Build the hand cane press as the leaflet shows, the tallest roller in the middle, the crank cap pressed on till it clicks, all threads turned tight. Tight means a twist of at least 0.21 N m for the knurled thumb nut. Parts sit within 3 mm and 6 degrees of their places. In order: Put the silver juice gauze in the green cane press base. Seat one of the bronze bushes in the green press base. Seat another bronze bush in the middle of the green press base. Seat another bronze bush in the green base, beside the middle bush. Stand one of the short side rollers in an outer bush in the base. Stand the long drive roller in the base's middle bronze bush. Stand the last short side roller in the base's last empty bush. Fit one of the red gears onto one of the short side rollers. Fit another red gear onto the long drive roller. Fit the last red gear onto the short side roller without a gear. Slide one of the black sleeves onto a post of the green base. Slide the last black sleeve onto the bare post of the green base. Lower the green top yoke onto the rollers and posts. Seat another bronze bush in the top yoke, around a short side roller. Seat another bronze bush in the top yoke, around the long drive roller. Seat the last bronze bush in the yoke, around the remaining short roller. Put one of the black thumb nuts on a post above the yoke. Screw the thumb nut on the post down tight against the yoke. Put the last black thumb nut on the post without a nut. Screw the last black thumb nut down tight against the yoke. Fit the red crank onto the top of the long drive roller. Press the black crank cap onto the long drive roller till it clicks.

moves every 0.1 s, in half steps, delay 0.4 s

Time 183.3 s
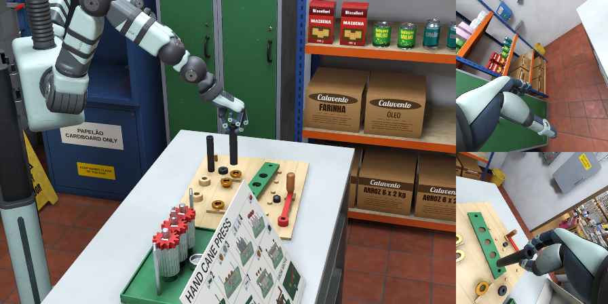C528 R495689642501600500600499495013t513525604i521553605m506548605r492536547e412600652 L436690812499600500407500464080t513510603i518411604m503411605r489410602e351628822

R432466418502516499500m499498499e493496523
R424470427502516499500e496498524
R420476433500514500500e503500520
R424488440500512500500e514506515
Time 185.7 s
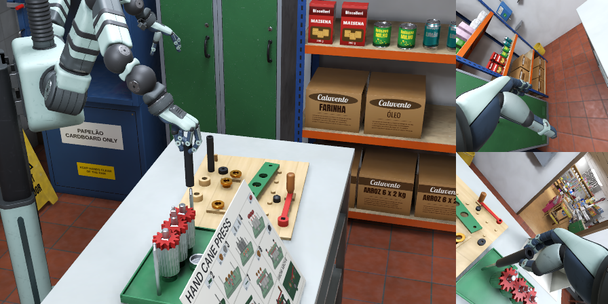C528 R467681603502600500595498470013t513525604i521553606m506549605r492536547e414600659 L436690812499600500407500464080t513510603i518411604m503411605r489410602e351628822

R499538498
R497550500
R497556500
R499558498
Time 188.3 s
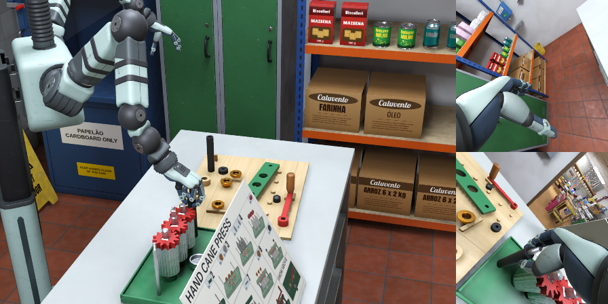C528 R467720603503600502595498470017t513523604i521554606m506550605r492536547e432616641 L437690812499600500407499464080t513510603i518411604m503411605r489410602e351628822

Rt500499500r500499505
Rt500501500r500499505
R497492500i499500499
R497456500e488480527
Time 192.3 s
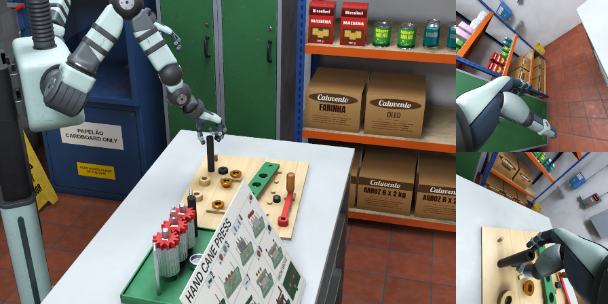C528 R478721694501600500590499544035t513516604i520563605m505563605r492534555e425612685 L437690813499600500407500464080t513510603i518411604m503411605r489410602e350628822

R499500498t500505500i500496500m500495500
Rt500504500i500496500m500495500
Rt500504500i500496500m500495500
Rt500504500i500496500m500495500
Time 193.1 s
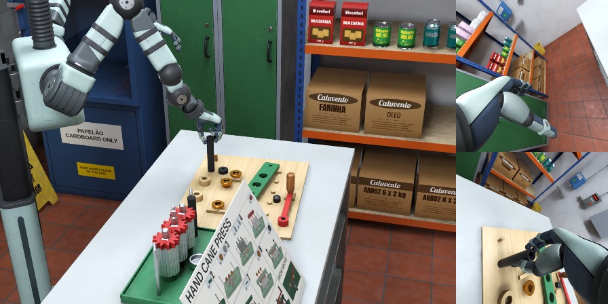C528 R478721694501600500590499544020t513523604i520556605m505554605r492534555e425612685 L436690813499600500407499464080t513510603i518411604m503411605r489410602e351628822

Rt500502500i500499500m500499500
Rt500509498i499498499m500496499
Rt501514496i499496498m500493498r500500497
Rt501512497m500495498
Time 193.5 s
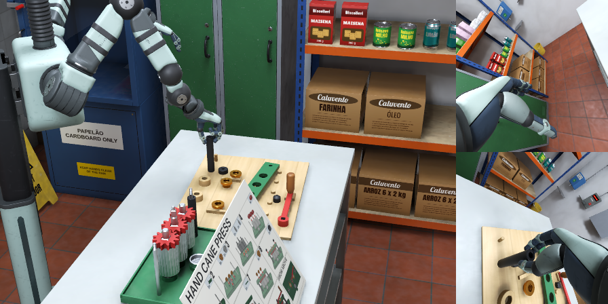C528 R478721694501600500590499544018t513522605i520552605m505552605r492534555e425612685 L436690813499600500407500464080t513510603i518411604m503411605r489410602e351628822

Rt501512497i499495498m500494498
Rr500500498
Rr500500498
Rr500500498
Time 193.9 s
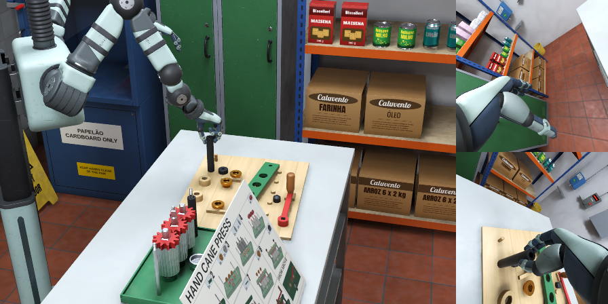C528 R478721694501600500590499544015t513524604i520552605m505552605r492534554e425612685 L436690813499600500407500464080t513510603i518411604m503411605r489410602e351628822

R500492497
R501454494500502500500r500500498
R503418488
R513416457500506500500
R527438426500512500500r500501498
R538462405500516500500
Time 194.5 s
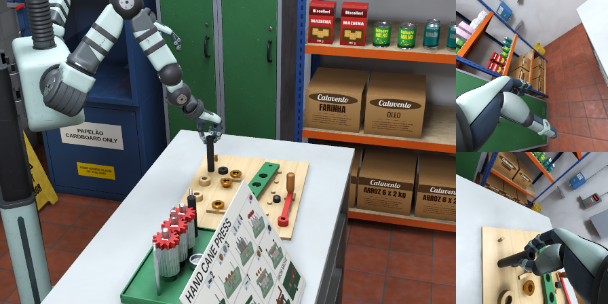C528 R478721694501600500590499544015t513524604i520552605m505552605r492534550e424612685 L436690813499600500407499464080t513510603i518411604m503411605r489410602e351628822

R543476396500518500500
R538480392500520500500
R530480391500520500500m499493497r500501499
R516478389500518500500
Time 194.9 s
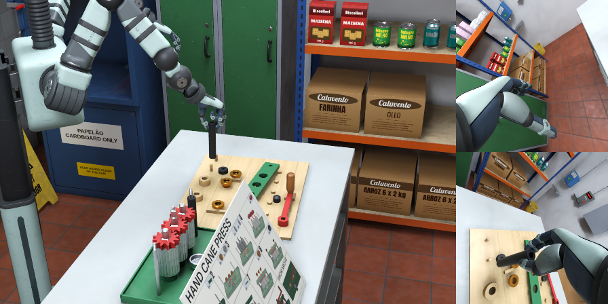C528 R481706686501600500592499540015t513524604i520552605m505552605r492534549e416604678 L436690813500600500407500464080t513510603i518411604m503411605r489410602e350628822

R507478388499518498500
R497478388499520498500
R492478388500520500500
R485478388500518500500e496502465
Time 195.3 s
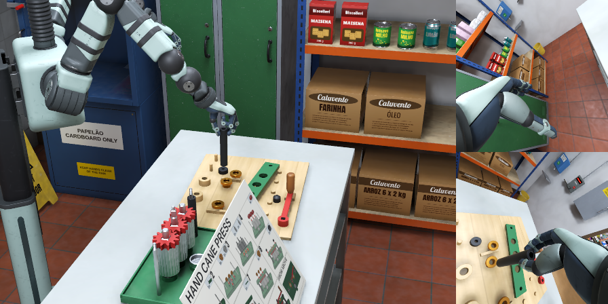C528 R490701663501600500596499527015t513524604i520552605m505552605r492535547e419603666 L437690812499600500407499464080t513510603i518411604m503411605r489410602e351628822

R479478390500518500500e509506488
R477478391499518498500e511508489
R477478391499518498500e511510479
R477478391500518500500e510510470
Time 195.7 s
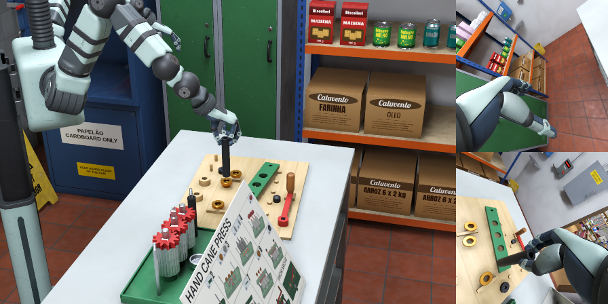C528 R490697639501600500599499513015t513524604i520552605m505551605r492536547e417602654 L436690812500600500407500464080t513510603i518411604m503411605r489410602e351628822

R476478390500520500500e512514466
R476478390500520500500e511516461
R474478391500518500500e505516454
R468478393500518500500e505518454
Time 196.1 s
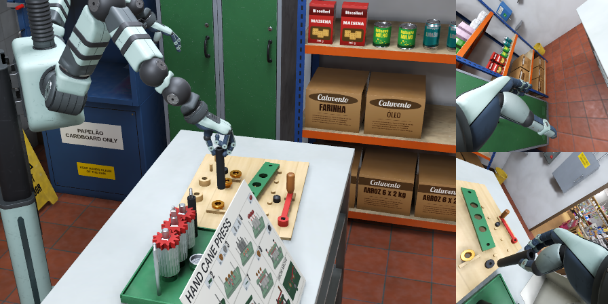C528 R486692616502600499600498500015t513524604i520552605m505551605r492536547e418604649 L437690812499600500407499464080t513510603i518411604m503411605r489410602e351628822

R461478394499518498500t499511497e500518454
R452478398499520498500e500518457
R446478403500520500500e500518457
R436478410500520500500e497518460
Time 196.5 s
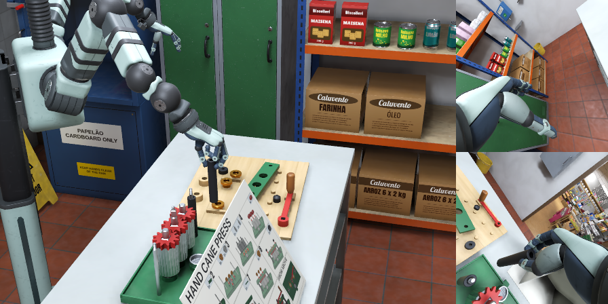C528 R481688593501600500599499486015t513524604i520552605m505551605r492536547e420606641 L437690812499600500407500464080t513510603i518411604m503411605r489410602e351628822

R428478414499518498500e493520458
R422480419499518498500e490520457
R420484423500518500500e490522455
R429494434500516500500e491524459
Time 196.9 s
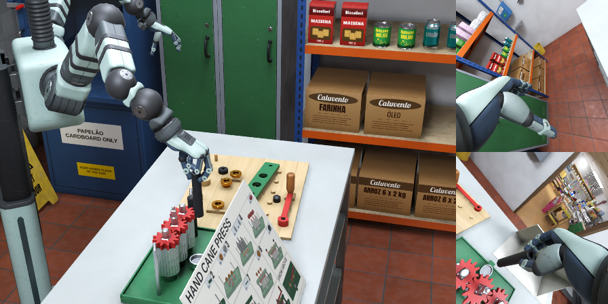C528 R472683571501600499596499472015t512524604i520552605m505551605r492536547e419610631 L437690812499600500407500464080t513510603i518411604m503411605r489410602e351628822

R444506447500512500500
R468508472500508500500
hold
hold
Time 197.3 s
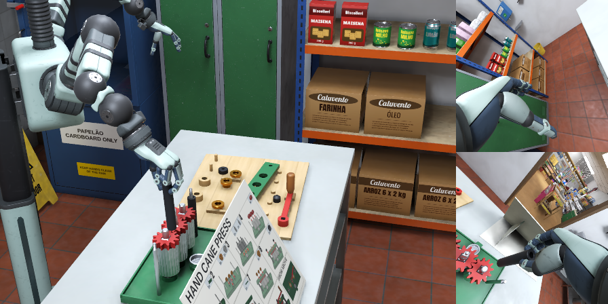C528 R456679553502600499591498459015t512524604i520552605m505551605r492536547e417615621 L437690812499600500407500464080t513510603i518411604m503411605r489410602e351628822

hold
hold
hold
R494498499
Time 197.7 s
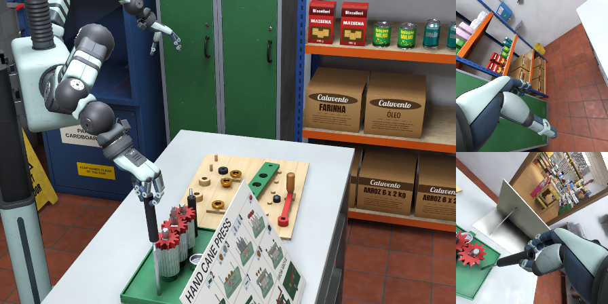C528 R449681545502600499588498453015t512524604i520552605m505551605r492536547e415617616 L436690812499600500407500464080t513510603i518411604m503411605r489410602e351628822

R493496500
hold
hold
hold
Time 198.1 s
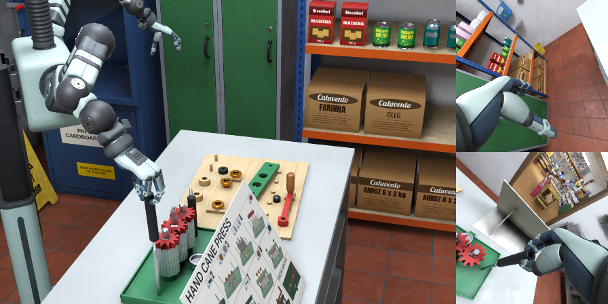C528 R449681546501600499588498453015t512524604i520552605m505551605r492536547e415617617 L437690812499600500407499464080t513510603i518411604m503411605r489410602e351628822

R500500503497500502500
R502504506494500505500
R502504506
R502504506498500501500
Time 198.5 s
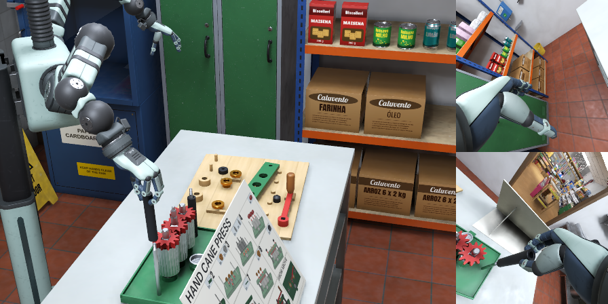C528 R448680546501600499588498453015t512524604i520552605m505551605r492536547e415617617 L437690812499600500407500464080t513510603i518411604m503411605r489410602e351628822

R498504504
R497506502
R497512502
R497520502
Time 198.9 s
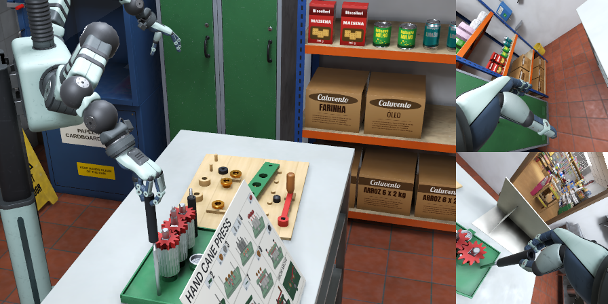C528 R449681546499600496589499454015t512524604i520552605m505551605r492536547e417617619 L437690812499600500407499464080t513510603i518411604m503411605r489410602e351628822

R498536501
R497550500
R497556500
R497556500
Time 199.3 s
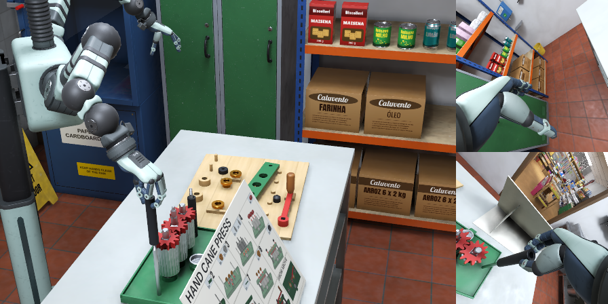C528 R449684547499600496589499454015t512524604i520552605m505551605r492536547e418617619 L436690812499600500407500464080t513510603i518411604m503411605r489410602e351628822

R496556501
R497556502
R498556501
R498556501
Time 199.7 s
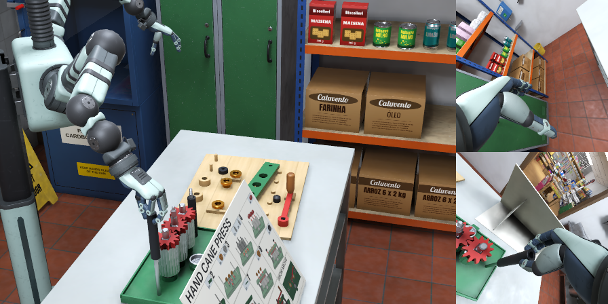C528 R449695547499600496589499454015t512524604i520552605m505551605r492536547e421621617 L437690812499600500407499464080t513510603i518411604m503411605r489410602e351628822

R497554500
R496554501
R496546501
R497534502
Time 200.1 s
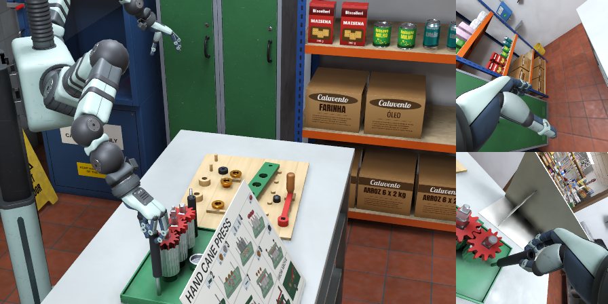C528 R449707546499600496589499454015t512524604i520552605m505551605r492536547e423626614 L437690812499600500407500464080t513510603i518411604m503411605r489410602e351628822

R498516501
R498504501
hold
hold
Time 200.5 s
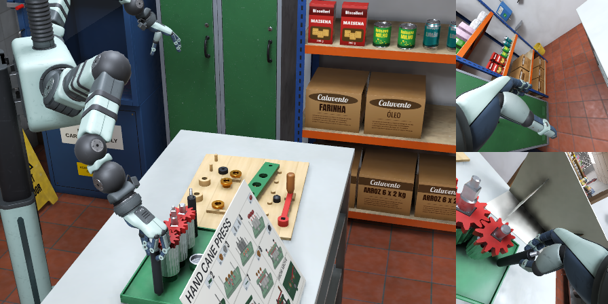C528 R449718546499600496589499454015t512524604i520552605m505551605r492536547e424632610 L437690812499600500407500464080t513510603i518411604m503411605r489410602e351628822

hold
Rt501508498i500497499m500494497
Rt500503499i500499500m500498499
Rt500499500i500501500m500501500
hold
Rt500499500i500501500m500501500
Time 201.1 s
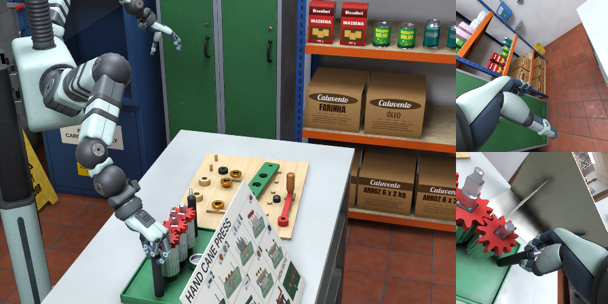C528 R449720546499600496589499454015t512524604i520552605m505551605r492536547e424633610 L437690812499600500407500464080t513510603i518411604m503411605r489410602e351628822

Ri500501500m500501500
Rt500497500i500503500m500503500
Rt500494500i500507500m500509500r500499503
Rt500495500m500508500r500499504
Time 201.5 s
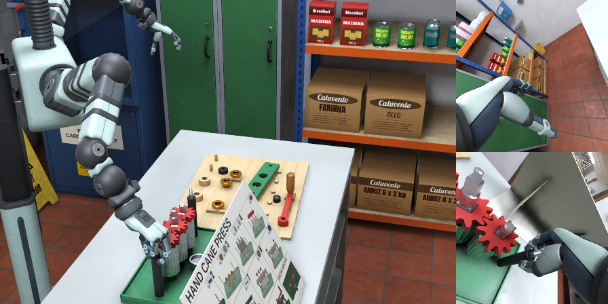C528 R449720546499600496589499454018t512522604i520553605m505553605r492536547e424633610 L437690812499600500407500464080t513510603i518411604m503411605r489410602e351628822

Rt500497500r500500506
Rr500499505
Rm501500500r500499504
R497492502i500501500r500499503
R498456501
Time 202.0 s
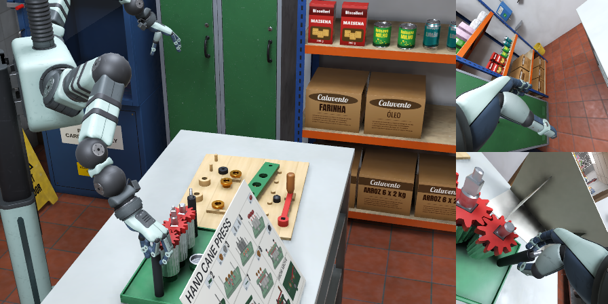C528 R449720546499600496589499454030t512517604i520560605m505561605r492535550e424633610 L437690812499600500407499464080t513510603i518411604m503411605r489410602e351628822

R506420505t500499500i500502500m500502500
R536424520t500495500i500506500m500505500
R567454534500498500500t500492500i500509500m500509500
R587488541501498502500t500489500i500511500m500511500
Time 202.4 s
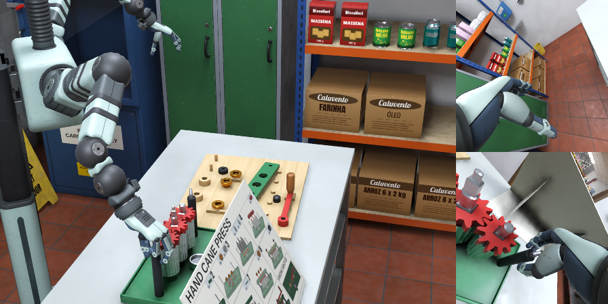C528 R449719546499600496589499454031t512517604i520561605m505561605r492534555e424633610 L437690812499600500407499464080t513510603i518411604m503411605r489410602e351628822

R596510542503498500500
R593520549e542516538
R585520558
R577520570500498500500
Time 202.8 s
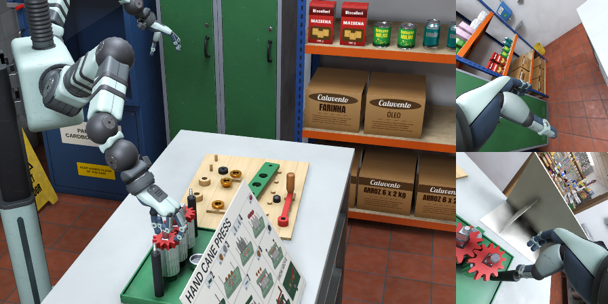C528 R459706551499600496589499454043t512512604i520568605m506567605r492534555e426626617 L436690812500600500407500464080t513510603i518411604m503411605r489410602e351628822

R571520579
R563522585502498499500
R558522589
R552522591502498499500
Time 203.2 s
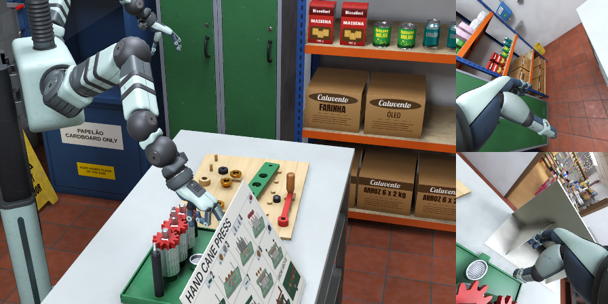C528 R479710562498600497589500455056t512505604i520574605m505574605r492534555e434628625 L437690812499600500407500464080t513510603i518411604m503411605r489410602e351628822

R549522593
R546524593501498502500
R548524595
R548522595502498499500
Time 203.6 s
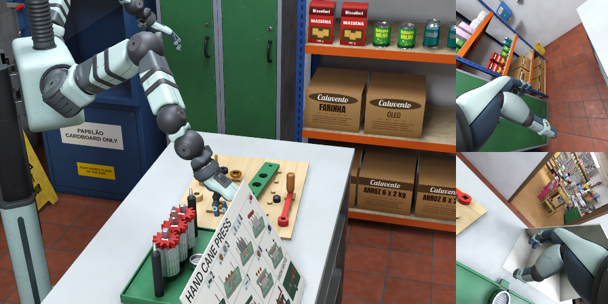C528 R493715580499600498590500456056t512505604i520574605m505574605r492534555e441629637 L437690812499600500407499464080t513510603i518411604m503411605r489410602e351628822

R548522595502498499500
R543522595e514522565
R537524598501498502500e511524567
R528524602
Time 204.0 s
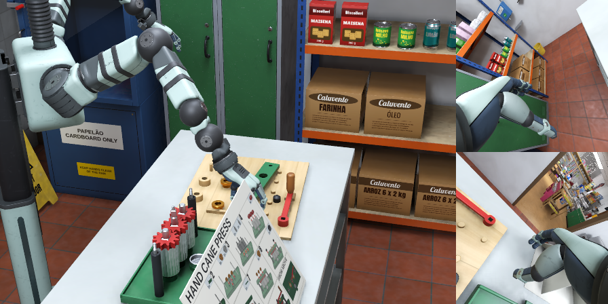C528 R504721601498600499591501457056t512505604i520574605m505574605r492534555e446631651 L437690812499600500407500464080t513510603i518411604m503411605r489410602e351628822

R518522602502498499500
R506520606502498499500
R496520606
R488518605502498499500
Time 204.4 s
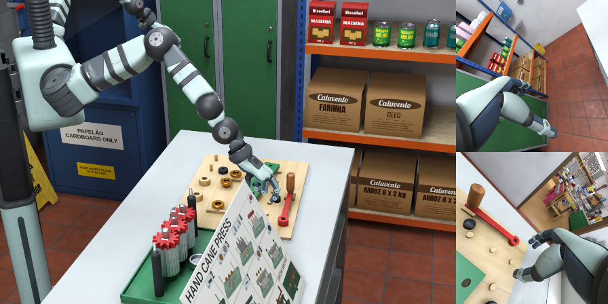C528 R513726621498600500591502459056t512505604i520574605m505574605r492534555e448635664 L437690812499600500407500464080t513510603i518411604m503411605r489410602e350628822

R483520602
R484526588501498502500
R487532568
R492524536
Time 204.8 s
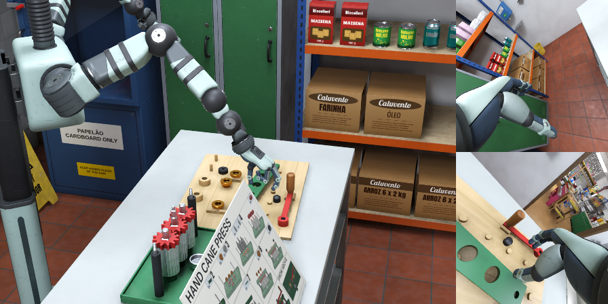C528 R515731644498600501592502460056t512505604i520574605m505574605r492534555e447637678 L436690812499600500407499464080t513510603i518411604m503411605r489410602e350628822

R496510511
hold
hold
hold
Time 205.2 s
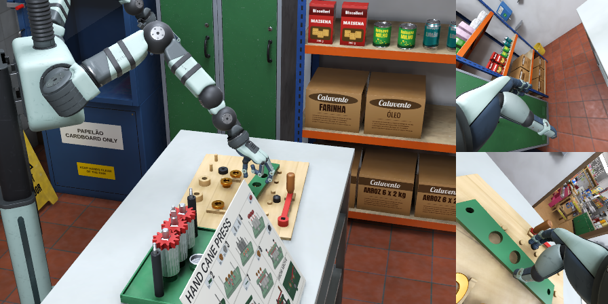C528 R512737662498600502592503461056t512505604i520574605m505574605r492534555e443639690 L436690813499600500407500464080t513510603i518411604m503411605r489410602e350628822

hold
R500498497
Re501508504
R500500497
hold
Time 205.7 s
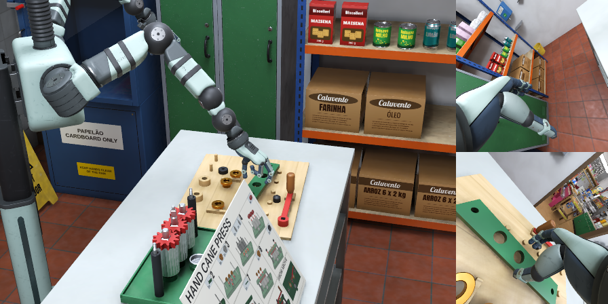C528 R512738662498600502592503461056t512505604i520574605m505574605r492534555e443639691 L436690812499600500407500464080t513510603i518411604m503411605r489410602e350628822

hold
hold
R498516501499502498500
R497532502498502497500
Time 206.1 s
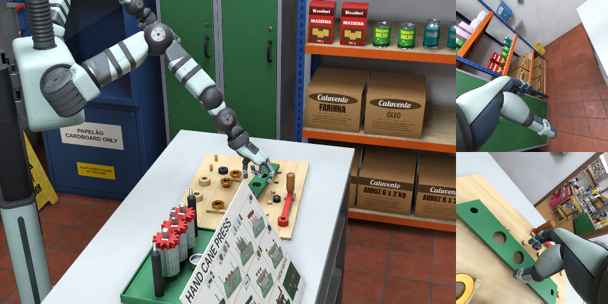C528 R512738662498600501592503461056t512505604i520574605m505574605r492534555e443640691 L436690813499600500407499464080t513510603i518411604m503411605r489410602e350628822

R497536502
R500528500499500498500
R499516498
hold
hold
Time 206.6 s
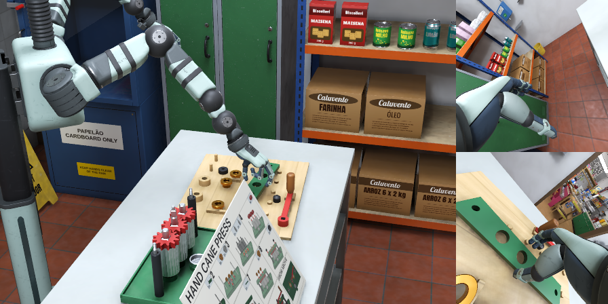C528 R512741662499600501592501460056t512505604i520574605m505574605r492534555e444643692 L436690812500600500407500464080t513510603i518411604m503411605r489410602e350628822

Rt500503500i500497500m500498500
Rt500506500i500494500m500495500
hold
Rt500505500i500494500m500495500
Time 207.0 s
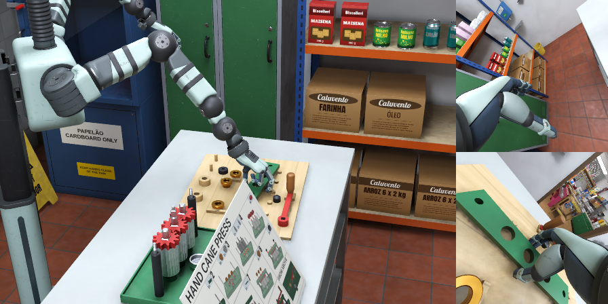C528 R512745662499600500592501460056t512505604i520574605m505574605r492534555e445646693 L436690812499600500407500464080t513510603i518411604m503411605r489410602e350628822

Rt500499500i500495500m500495500
Ri500499500m500495500
Rt500501500m500499500
Rt502520497i499492499m500493498r500500499
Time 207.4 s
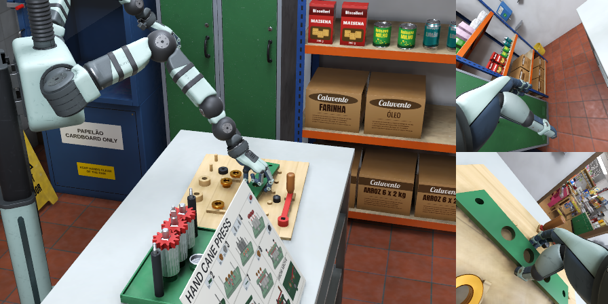C528 R512745663499600500592501460047t512509604i520568605m505570605r492534555e445646693 L436690813499600500407500464080t513510603i518411604m503411605r489410602e350628822

Rt503537490i498483497m499485495r500500497
Rt505546482i498477494m499479492
Ri498477494m499479492
Rt505545482i498475494m499477492r500500498
R499496498r500500498
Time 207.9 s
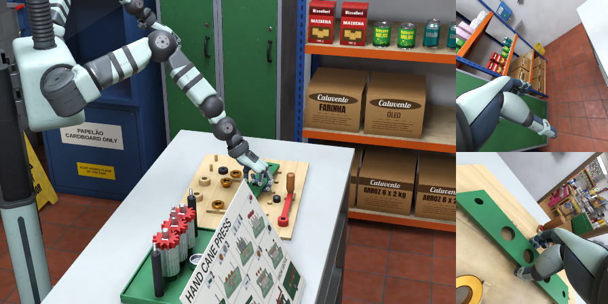C528 R512745662499600500592501460045t512510604i520567605m505567605r492534555e445646693 L437690812499600500407499464080t513510603i518411604m503411605r489410602e350628822

R499494498t505544481r500500498
R498490497
R498488497t505545481r500500498
R498484497
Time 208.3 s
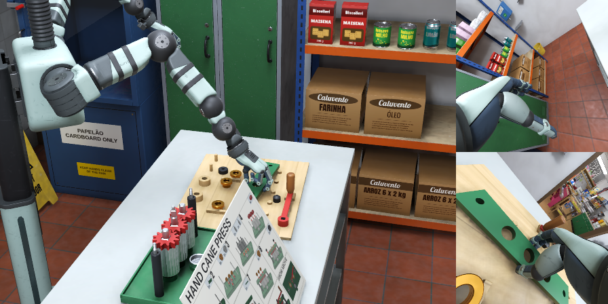C528 R512745663499600500592501460041t512512604i519566605m505566605r492534552e445646693 L436690813499600500407500464080t513510603i518411604m503411605r489410602e350628822

R499478498
R499476498i499474493r500501498
R499480498
R497482500
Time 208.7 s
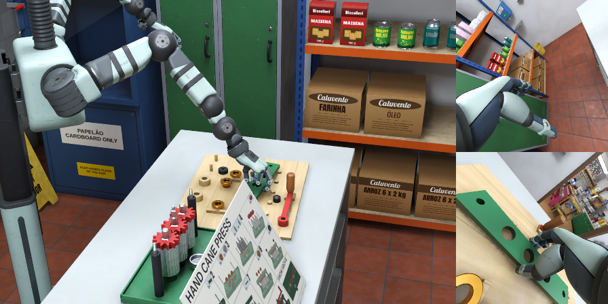C528 R512745662499600500592501460041t512512605i519566605m504566605r492534549e445645693 L437690812499600500407499464080t513510603i518411604m503411605r489410602e350628822

hold
Ri497475493r499501500
hold
hold
